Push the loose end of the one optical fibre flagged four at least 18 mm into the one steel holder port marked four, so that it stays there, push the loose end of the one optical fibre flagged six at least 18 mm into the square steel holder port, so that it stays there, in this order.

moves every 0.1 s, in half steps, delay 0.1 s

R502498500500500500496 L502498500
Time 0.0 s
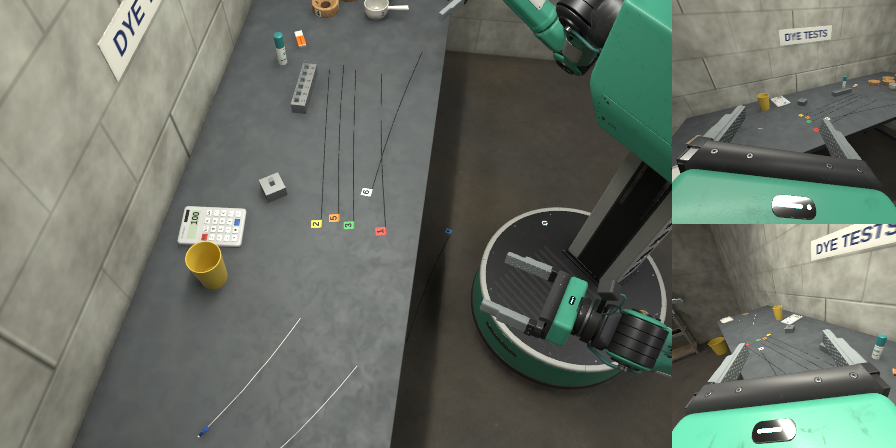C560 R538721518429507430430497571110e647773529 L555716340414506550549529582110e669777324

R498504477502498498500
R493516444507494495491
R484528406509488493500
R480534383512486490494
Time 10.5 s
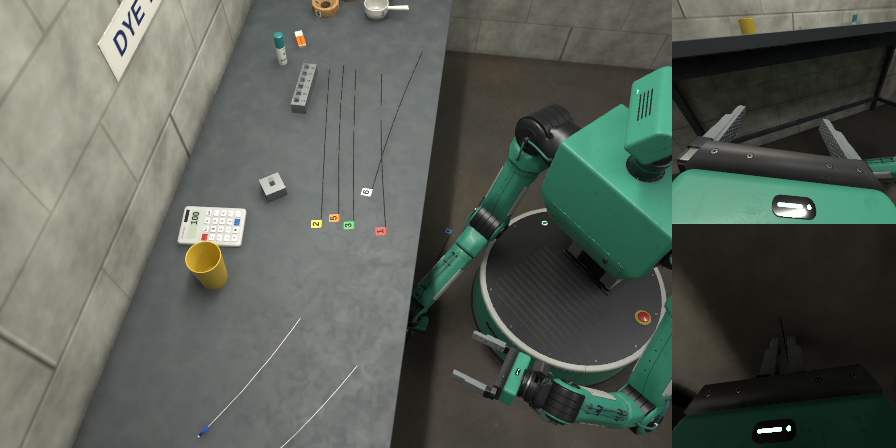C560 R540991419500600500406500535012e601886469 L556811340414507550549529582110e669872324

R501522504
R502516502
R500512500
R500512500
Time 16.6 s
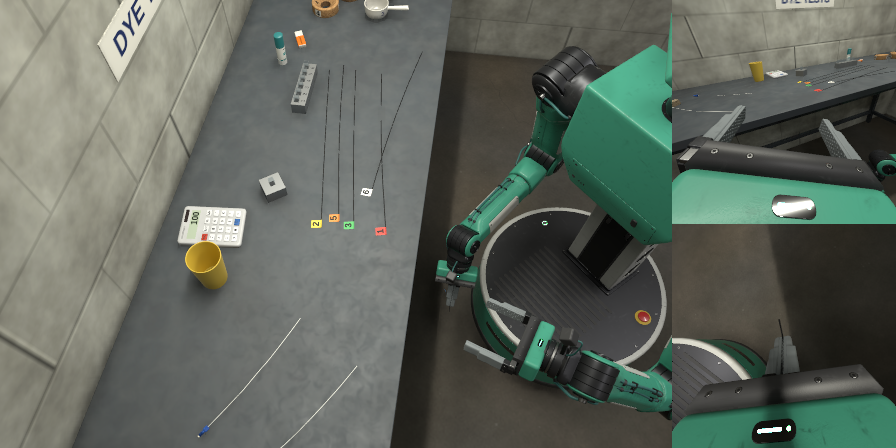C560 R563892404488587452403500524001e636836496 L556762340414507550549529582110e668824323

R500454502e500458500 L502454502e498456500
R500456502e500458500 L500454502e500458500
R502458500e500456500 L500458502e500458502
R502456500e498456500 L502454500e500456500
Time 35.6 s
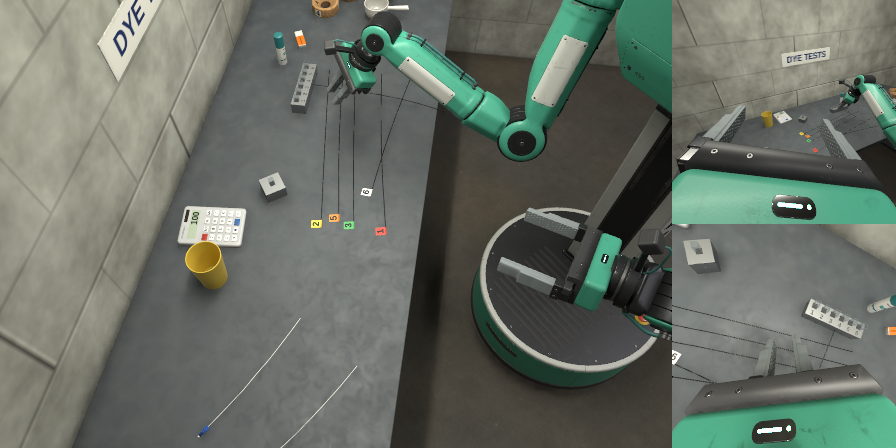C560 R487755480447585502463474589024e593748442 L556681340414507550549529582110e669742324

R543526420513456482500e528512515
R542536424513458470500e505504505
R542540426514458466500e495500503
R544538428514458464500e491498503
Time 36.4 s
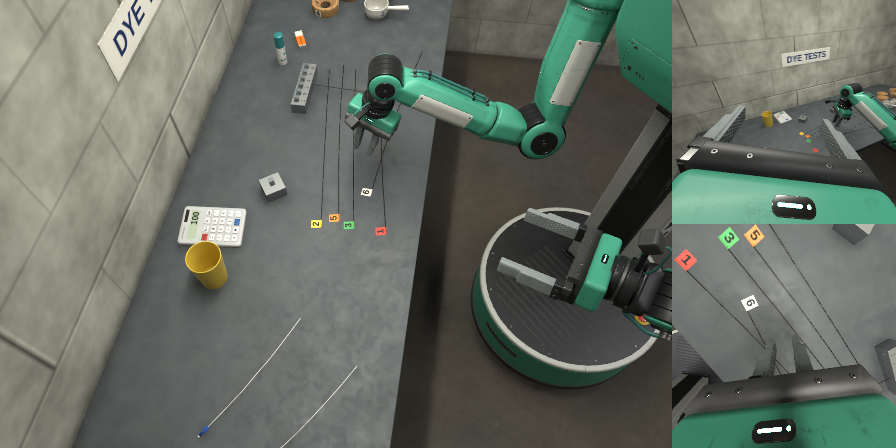C560 R504767448481598495412485545024e600751446 L556681340414507550549529582110e669743324

R530524452510472475500
R521514471504482485500
R510504487501492492500
hold
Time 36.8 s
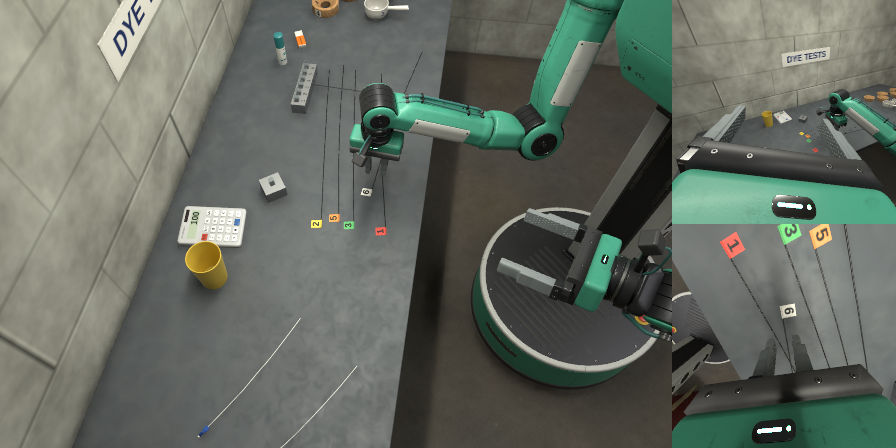C560 R511773437500600500403499525024e598750445 L556681340414507550549529582110e669743324

hold
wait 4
R502500502
hold
hold
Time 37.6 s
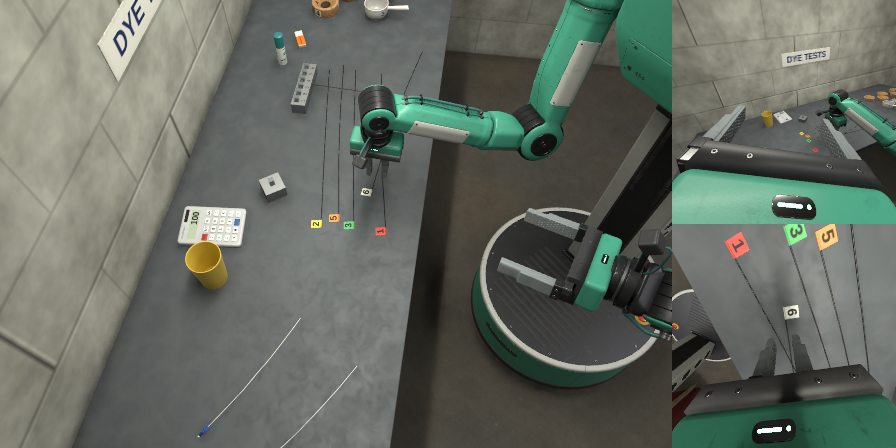C560 R511773437500600500403500525024e598750445 L556681340414507550549529582110e669743324

R500498502
R500500502500500500488
R498510502
R494524499500502500500
R492530499500504500500
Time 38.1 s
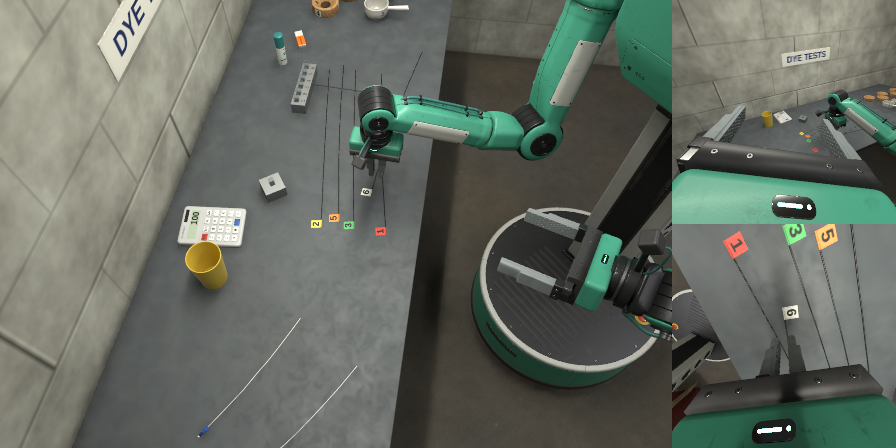C560 R510774437500600500403500525012e598750445 L556681340414507550549529582110e669743324

R492530497500504502500
R494524499
R500518500
R502512502
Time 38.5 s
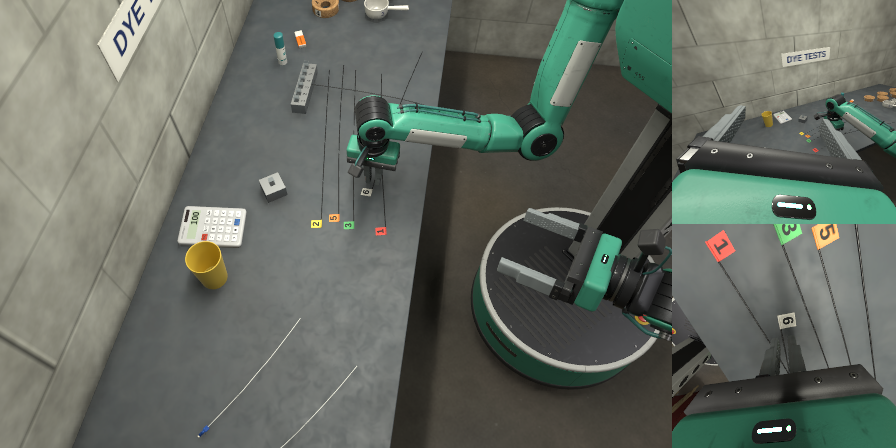C560 R509781437500600500404500527012e598750445 L556681340414507550549529582110e669743324

R502512500
Re495502507
hold
hold
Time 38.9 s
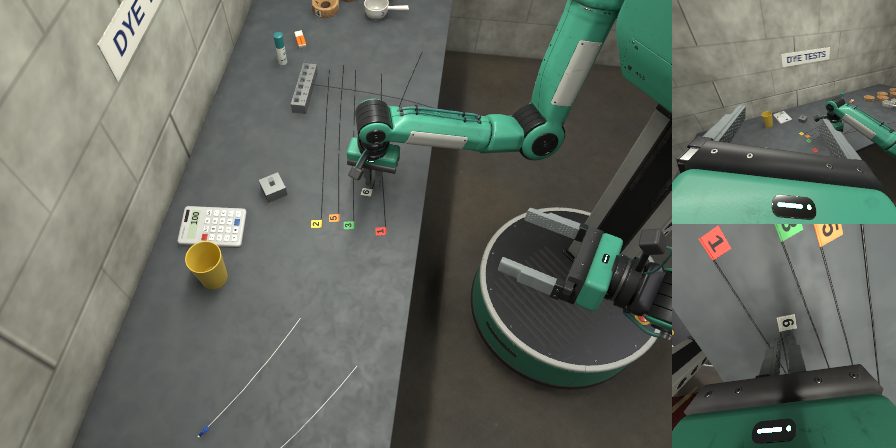C560 R509782437499600500404499527012e599751446 L556681340414506550549529582110e669743324

hold
R500504500498500500497
R500502500
R500502500500500500497
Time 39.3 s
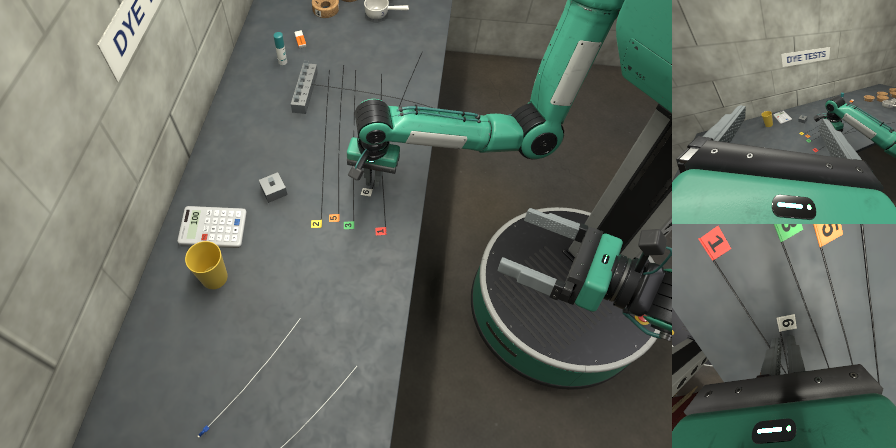C560 R509782437500600500404500527008e599751446 L556681340414507550549529582110e669743324

hold
hold
hold
hold
R498496477
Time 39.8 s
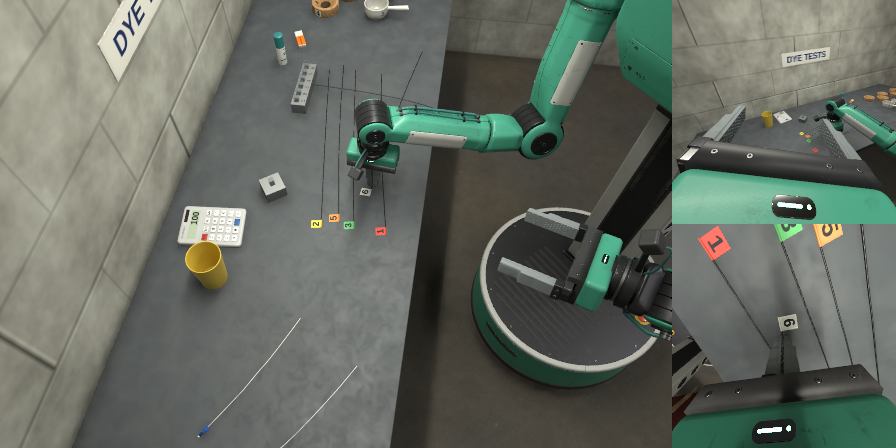C560 R508782437500600500404500527002e599751446 L556681340414507550549529582110e669743324

R493490452500498500500
R488490425500496500500e476490488
R487494415500496500500e469488489
R486496411500496500500e470482473
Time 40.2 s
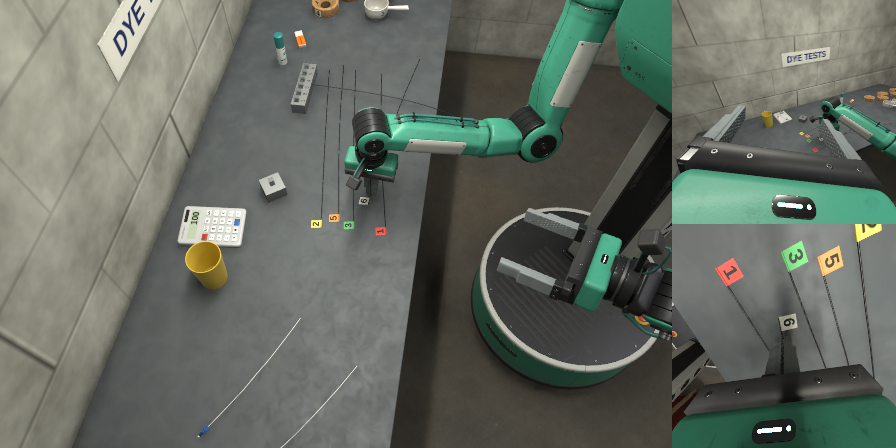C560 R507781428500600500403500526002e596749443 L556681340414507550549529582110e669743324

R486496407498494500500e474474457
R485496404498494500500e473472455
R484498406500494502500
R486498409500494502500
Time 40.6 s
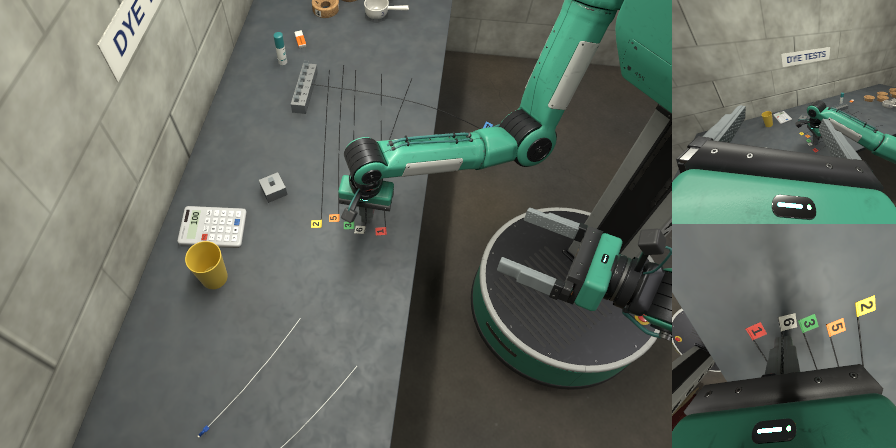C560 R504781408500600500403500522002e591745436 L556681340414507550549529582110e669743324

R486498409
R486498409498496500500
R486500411498494500500
R489500429
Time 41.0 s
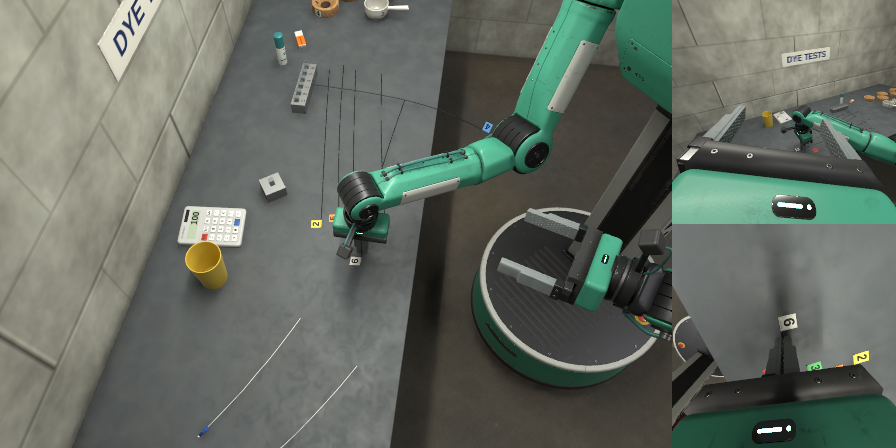C560 R501781389500600501402500519002e585738427 L556681340414507550549529582110e669743324

R492498450500498502500
R498498477
hold
R502498502
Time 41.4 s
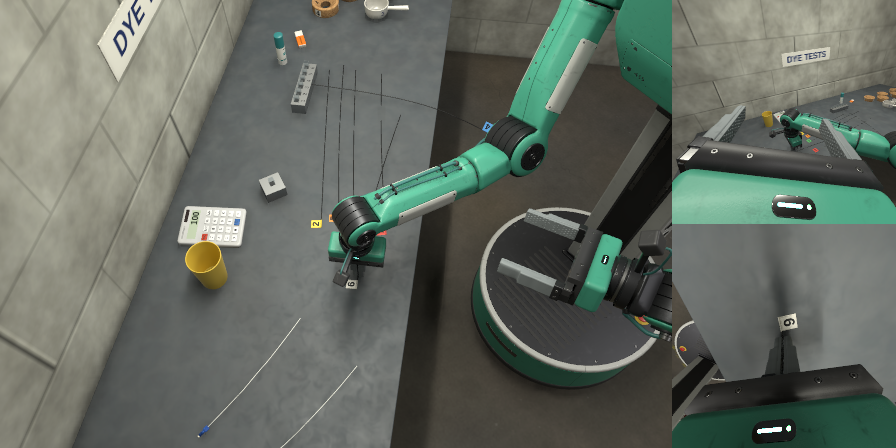C560 R499782377500600501401500517002e581732422 L556681339414507550549529582110e669743324

hold
R500498502500500500512
hold
hold
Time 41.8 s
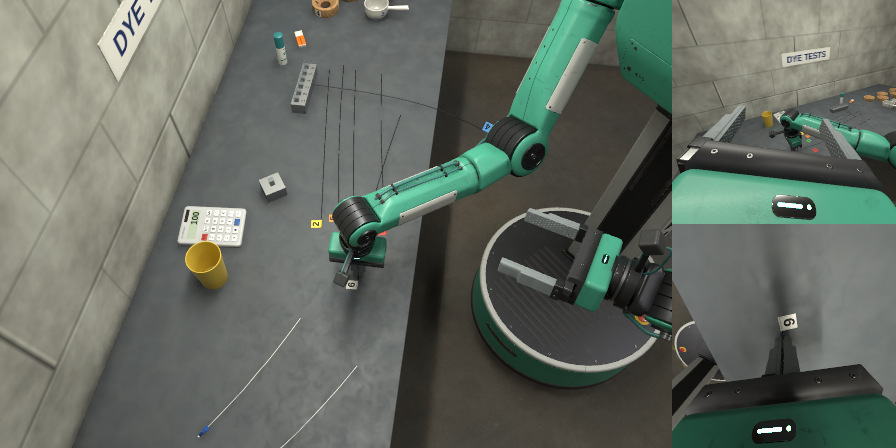C560 R499782377500600500401500517005e581732422 L556681340414507550549529582110e669743324

R502498502
hold
hold
R502468502498498500507
R503440507500496502510
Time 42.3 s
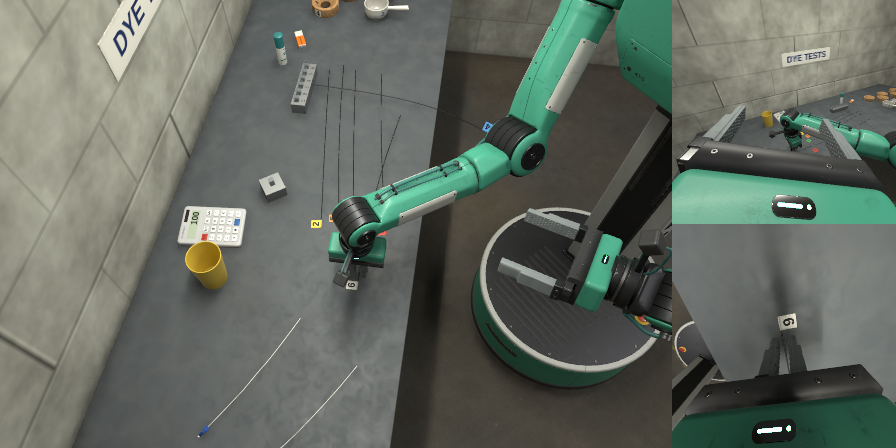C560 R499782377500600501401500517014e581732422 L556681340414507550549529582110e669743324

R502430525502484511500
R507440544507468517500
R509460556509460522500e522542550
R509474560508456526500
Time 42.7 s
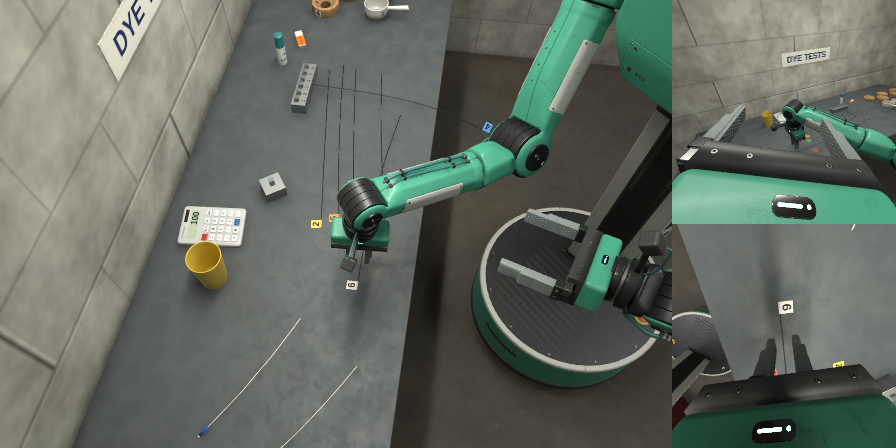C560 R499769381493600502400493505024e584735423 L556681339414506550549529582110e669743324

R509484560508456526500
R509482560510454526500
R509482558510456524500
R509482558508456524500
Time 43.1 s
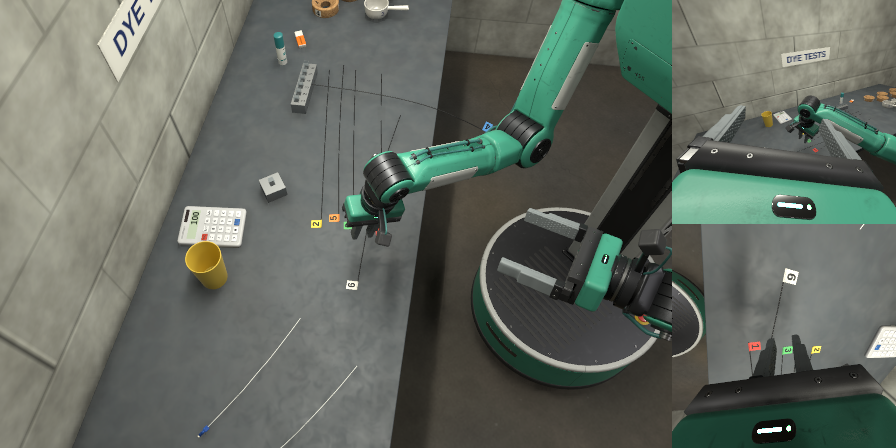C560 R501764393474596503407475473024e590745437 L556681340414507550549529582110e669743324

R509482556508456526500
R509482556508456526500
R509482556508456526500e515524600
R512480554508456526500e511518607
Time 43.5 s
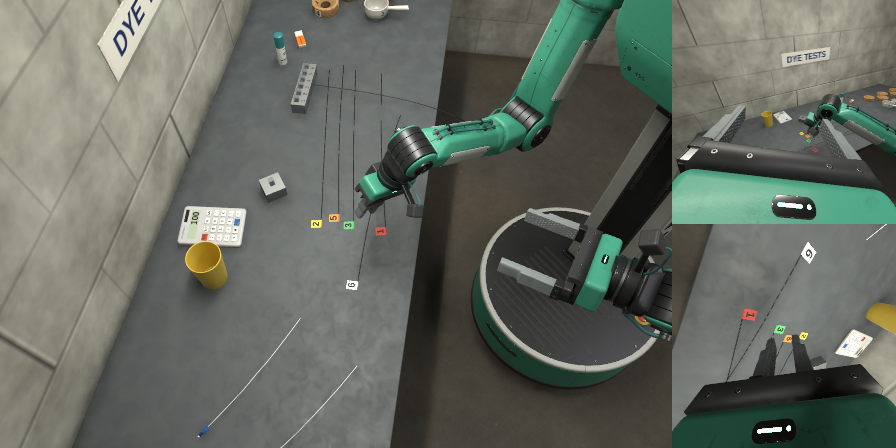C560 R502761405456590498426463444024e595752455 L556681340414507550549529582110e669743324

R512480554510454526500
R512480554508454526500
R512480554508456526500
R514480555508456524500
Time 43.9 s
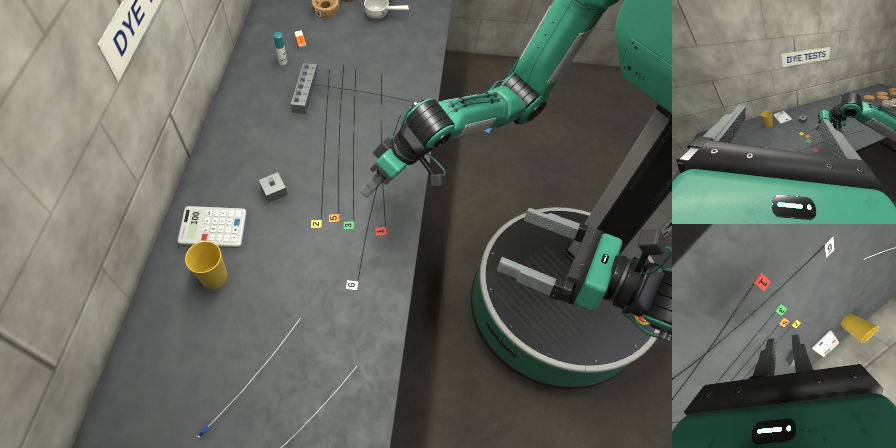C560 R505757416443581486457456421024e598755478 L556681340414507550549529582110e669742324

R516484555511454522500
R516490555512454516500
R520504556515454504500
R522514556521454495500e472452613
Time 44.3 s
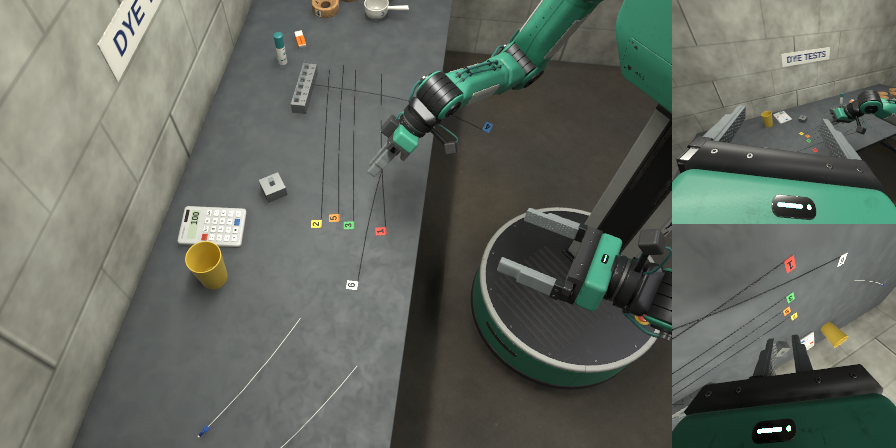C560 R507754427438573473491459409024e600752503 L556681340414507550549529582110e669742324

R522522556524454492500
R521522558524454490500
R523524558524456488500
R525522559526456488500
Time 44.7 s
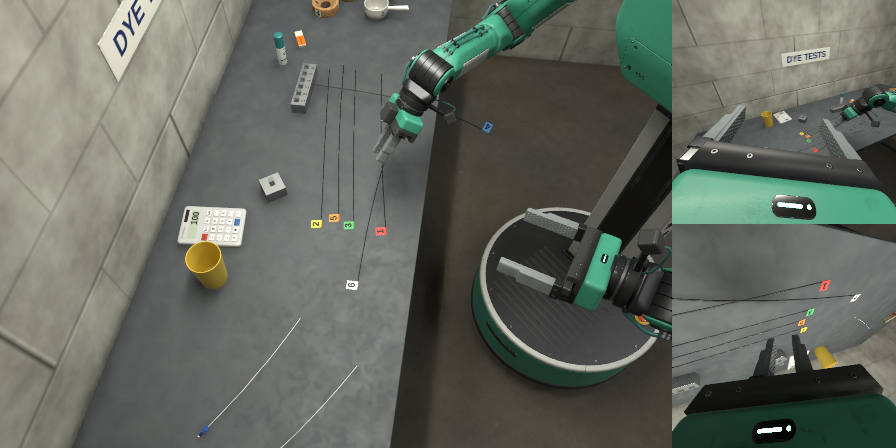C560 R511758439451581466521473406024e595741526 L555681340414507550549529582110e669742324

R525522561526454488500
R523522560524454490500
R523522560524456490500
R523522560524456488500
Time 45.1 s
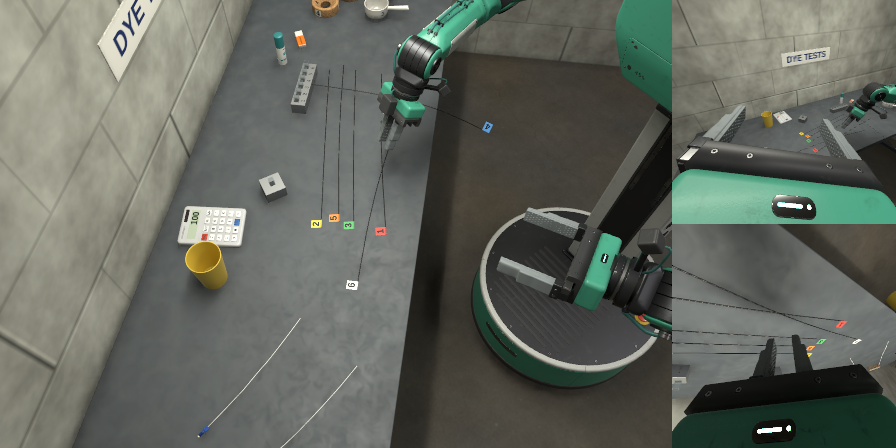C560 R516762451469590469549488414024e589728541 L555681340414507550549529582110e669742324

R523520560526456488500
R523520560526454490500
R525520563524454490500
R524520565524456488500
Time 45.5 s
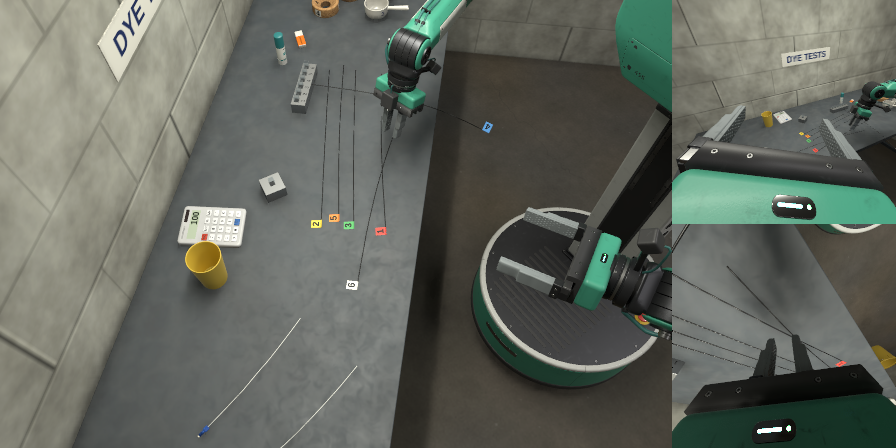C560 R520767463484597479574497433024e583714551 L555681340414507550549529582110e669742324

R522518564526456488500
R521518560524458490500
R517514547519466493500
R513508534515476494500
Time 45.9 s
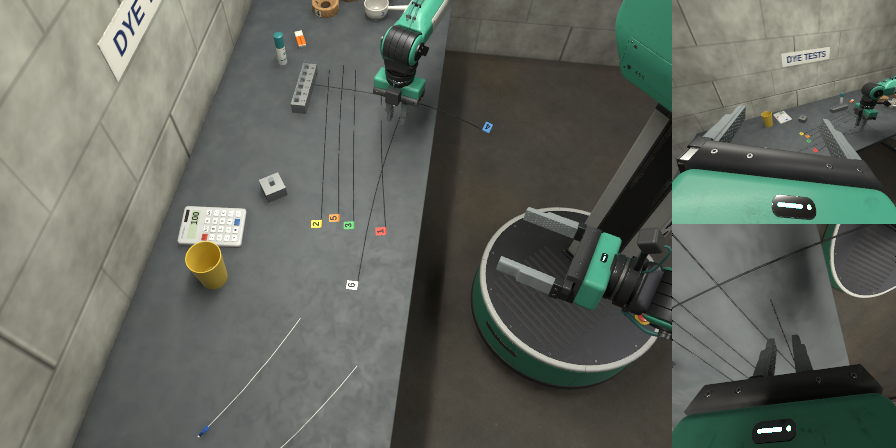C560 R524772476497600493591500459024e577702556 L555681340414507550549529582110e669742324

R507502517509488497500
R503500505502496498500
R502498500
hold
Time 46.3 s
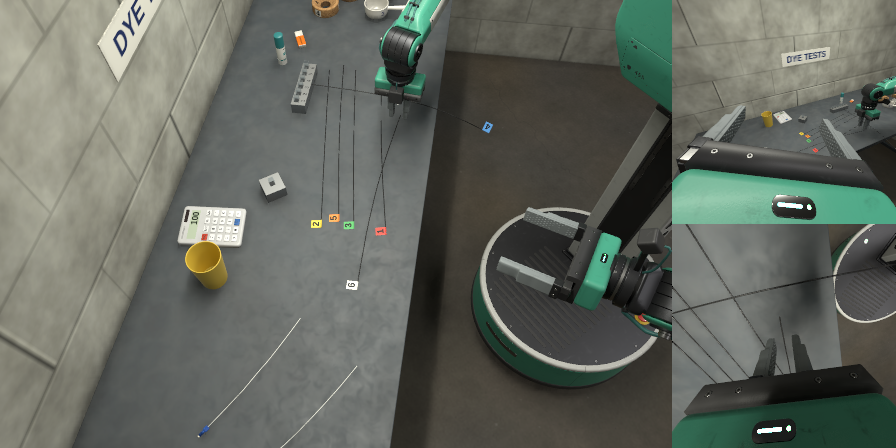C560 R525773481500600500595500470024e575699557 L555681340414507550549529582110e669742324

R502498498500500500488
R501510496
R499524496
R499530496
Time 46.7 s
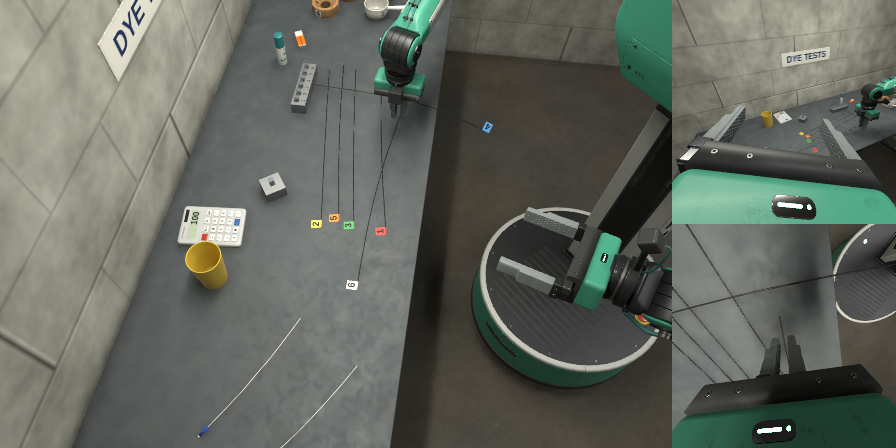C560 R525774481500600500595500470012e575699557 L555681340414507550549529582110e669742324

R499530496500502502500
R500522498
R502516498
R504512501
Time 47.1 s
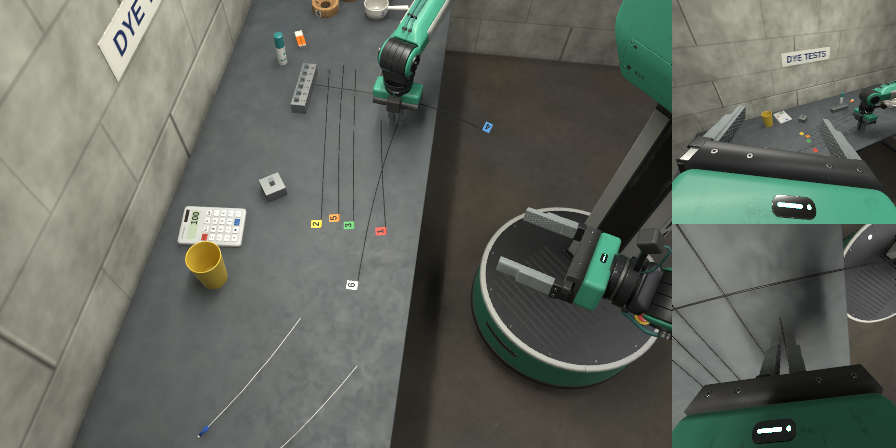C560 R524781480500600500595500469012e576704555 L555681340414507550549529582110e669742324

R504510501
R504508501
hold
hold
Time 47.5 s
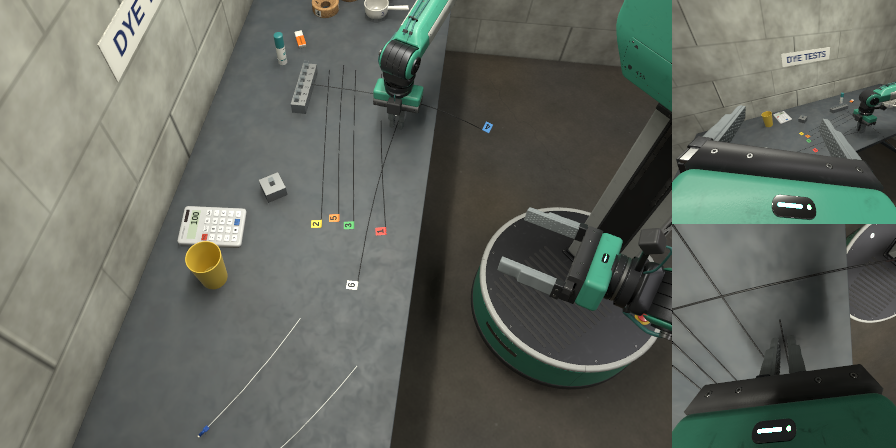C560 R524782480499600500595501469012e577705554 L556681340414507550549529582110e669742324

R504504501500500498497
R504502501
R504502501500500498497
hold
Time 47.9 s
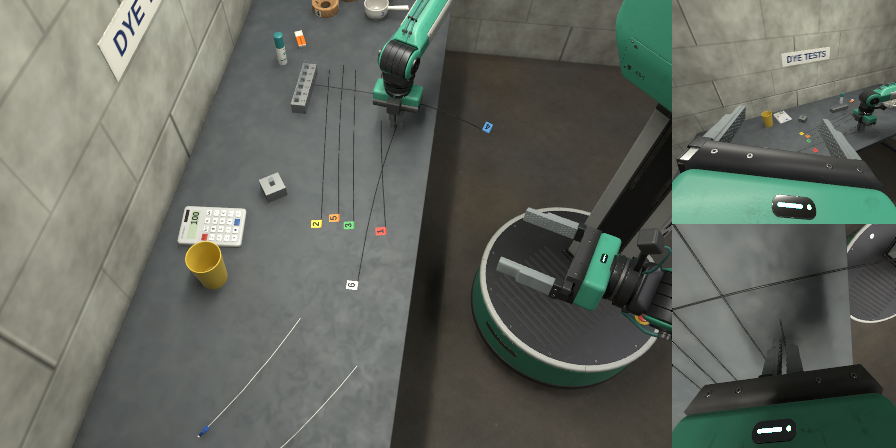C560 R524782480500600500595500469002e576705554 L555681340414507550549529582110e669742324

hold
hold
hold
R504468499
R501430496500498502500e488468512
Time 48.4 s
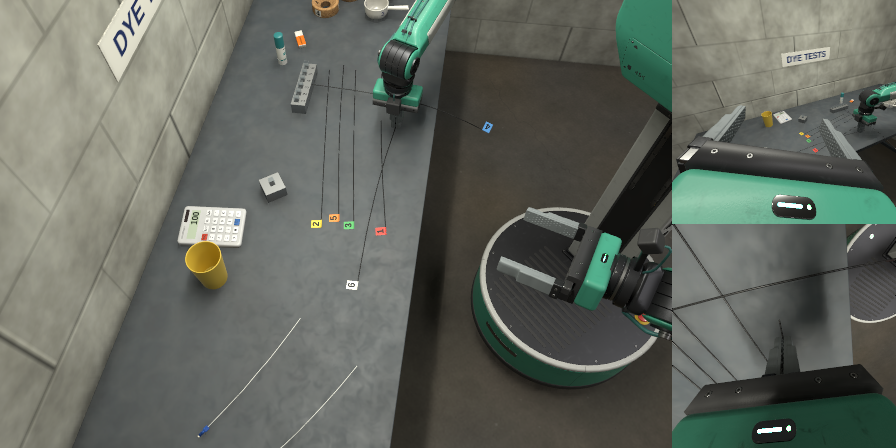C560 R524782480500600500595500469002e576705554 L555681340414507550549529582110e669742324

R490396488503498509500e478456513
R483382481504496515500e471456506
R474374474505494519500
R470374469507494521500
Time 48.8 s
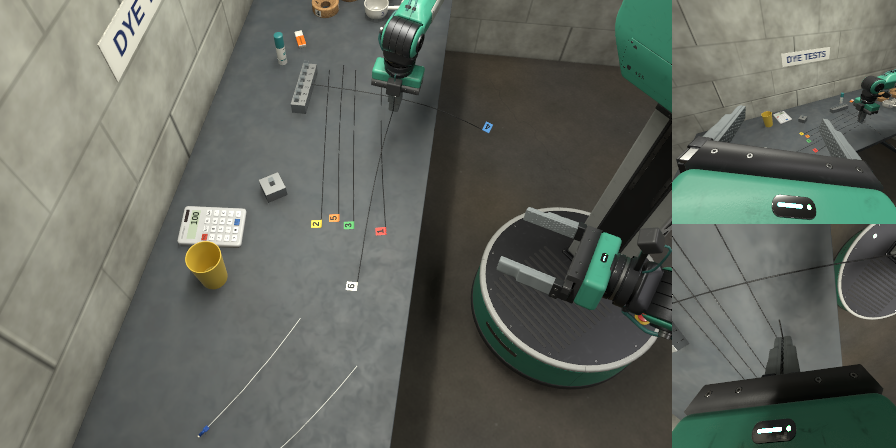C560 R521757476490600502595510472002e571694557 L556681340414507550549529582110e669743324

R467376466506494523500
R467374466506492523500
R469376469506492523500
R469376469504494523500
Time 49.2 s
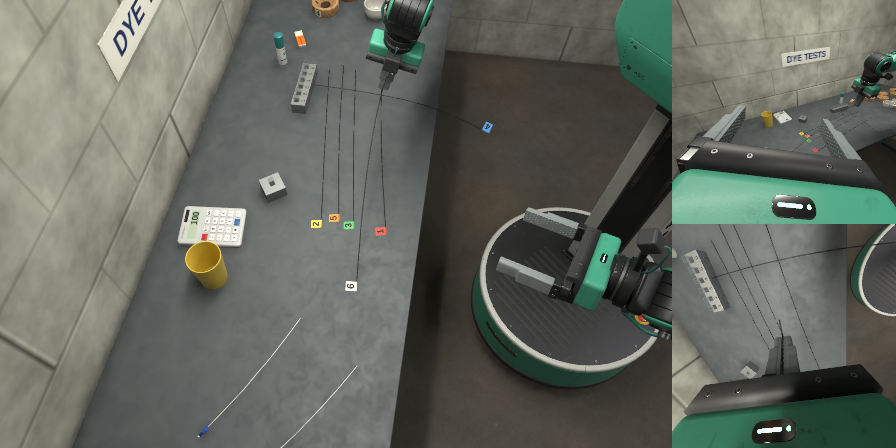C560 R514734470476597505594525477002e564689554 L555681340414507550549529582110e669743324

R467374466504494523500
R467376464506492523500
R465380462507486521500
R463392464505478519500
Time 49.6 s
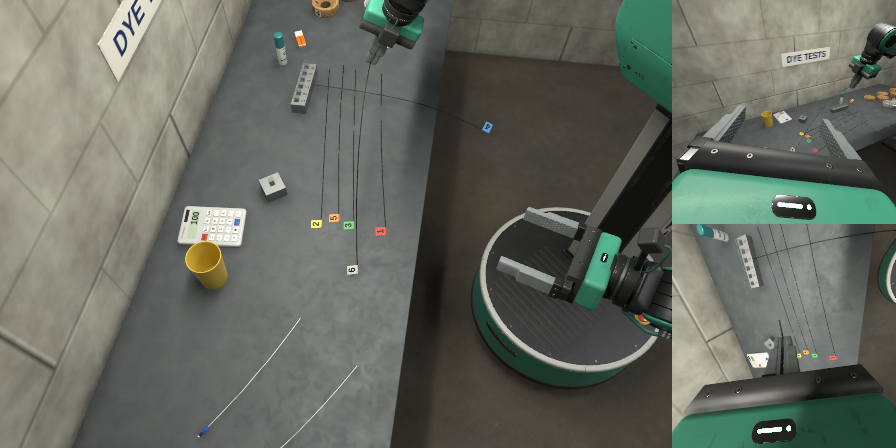C560 R506706463459591507589542484002e550689543 L555681340414507550549529582110e669743324

R463424468502466511500e467476477
R468462473502458502500e487450508 L504498501
R471482477500454498500e499452520
R471486479498452498500
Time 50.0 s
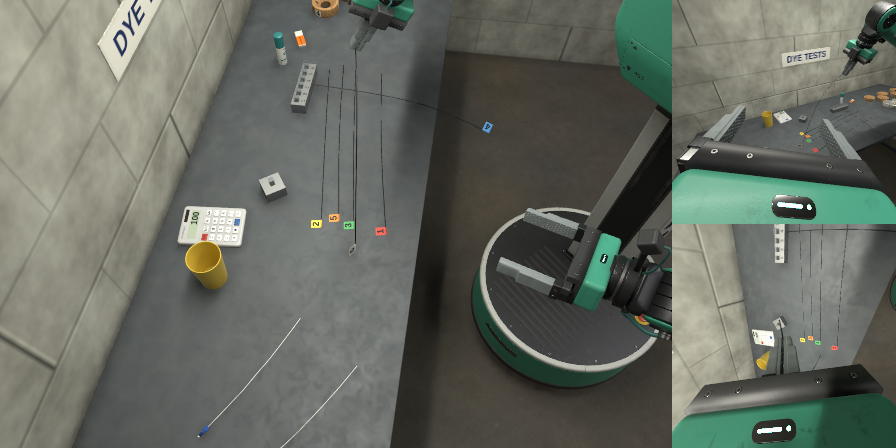C560 R499695457454589497588546510002e546681541 L555681340414507550549529582110e669743324

R471488477499450496500
R472490475501452496500
R472488475501452496500
R472486475500452498500
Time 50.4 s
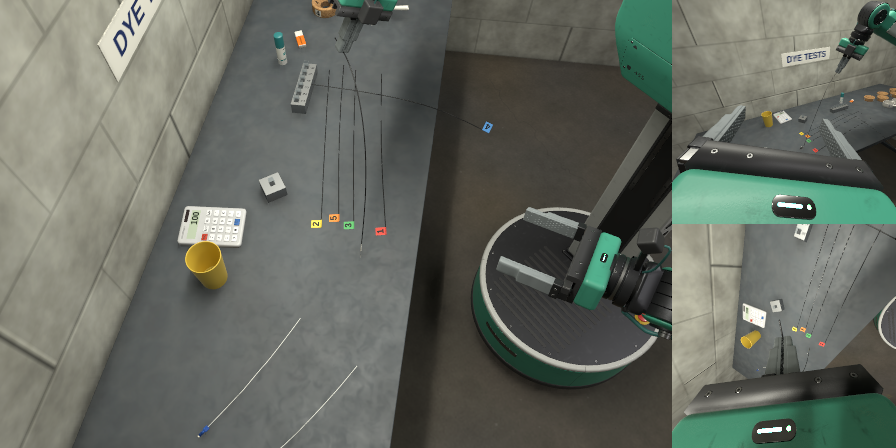C560 R493693452460590484582543537002e546680541 L555681340414507550549529582110e669743324

R475486480500452498500
R477486480500452498500
R478490482505452497500
R480496485509454495500
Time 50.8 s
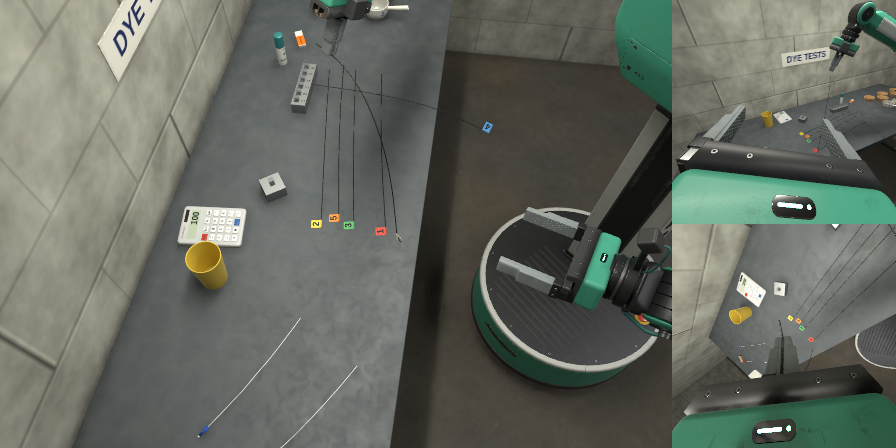C560 R487690448470591472566541563002e543682538 L555681340414507550549529582110e669743324

R484500487513456496500
R489504492519458497500
R490506496520458499500
R490506498520458499500e477490468
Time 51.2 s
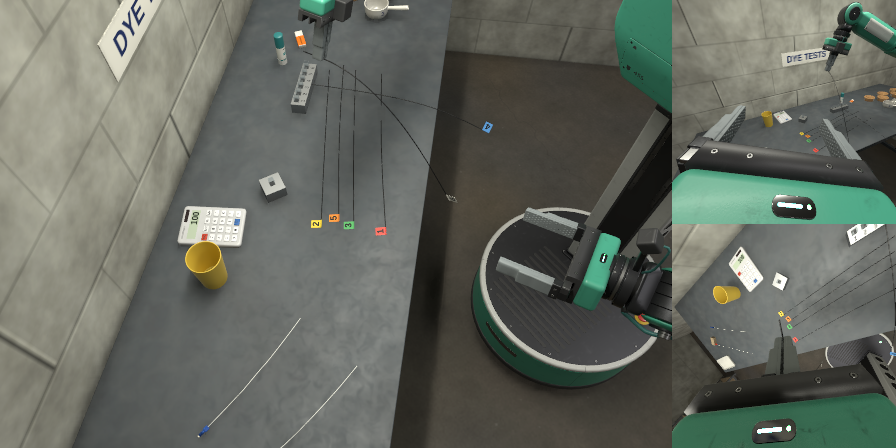C560 R483691446481595475543531585002e538683530 L555681340414507550549529582110e669743324

R490506498521456497500e476478472
R490506498521456497500e476472472
R490506496521458497500e478468474
R488506498521458497500e478464474
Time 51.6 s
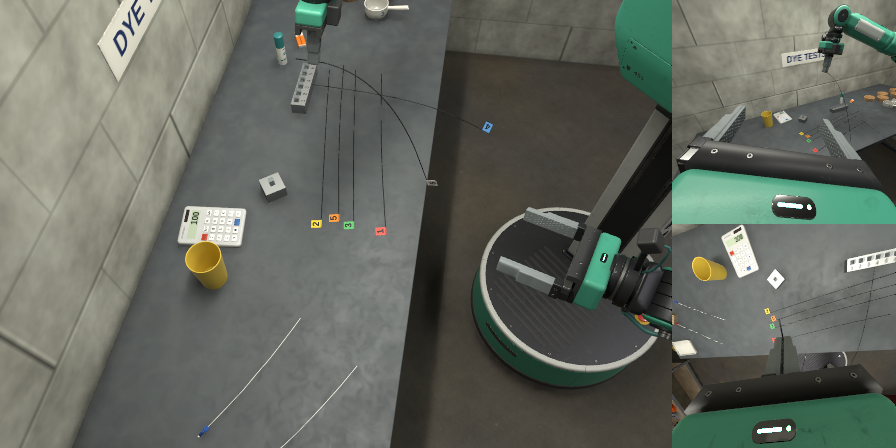C560 R480693446490598485515516598002e534679525 L555681340414507550549529582110e669743324

R488506500521458497500e478466472
R488506498521458497500e482468475
R488504498520458499500e482462475
R488508498520458499500e484466475
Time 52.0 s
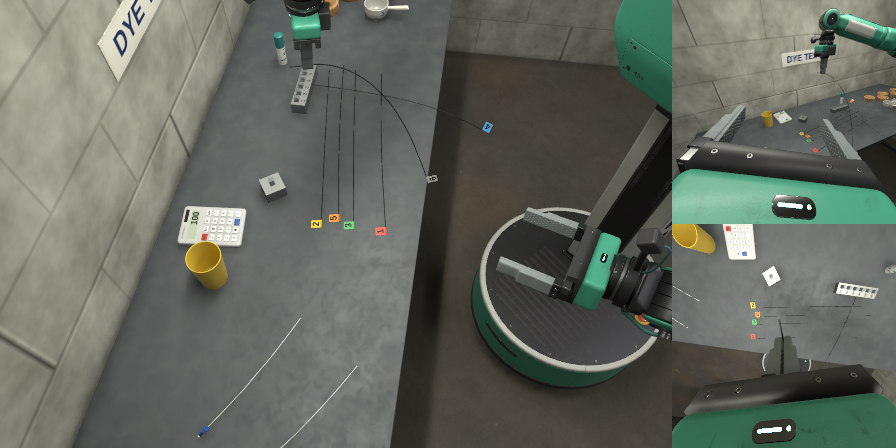C560 R477696445495600500481499598002e529670519 L555681340414507550549529582110e669743324

R488532498519460497500e487476478
R488560496515466496500
R490592496507480497500
R495616495498492498500
